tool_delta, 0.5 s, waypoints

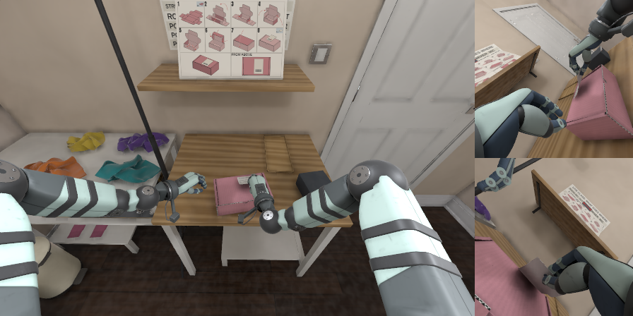R 52 546 458, -14 69 71, -11 -72 68, 0, tips 13 33 104, 18 43 106, 4 43 105, -10 40 102. L -131 531 421, 35 86 37, -59 50 -63, 4, tips 13 -31 104, 18 -47 105, 3 -48 105, -11 -49 103. Base. Head 0 42. Camera 1458, 0 67 74, 100 0 0

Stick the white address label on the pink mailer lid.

R500489504t501506498i499496498m500498500r500500500 L500500500500500500501i500499500m499500500r500499500 B500500500
